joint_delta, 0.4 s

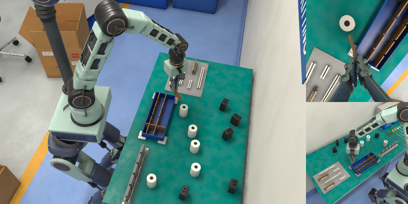R joints -18 21 14 114 -6 45 89, 405 217 914, 0 1 -100, -81 -59 -1, 2. Torso joints 317. Base. Camera 405 -733 2000, -7 61 -79, 99 11 0

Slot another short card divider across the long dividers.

R571443530590502470292498 B500500500
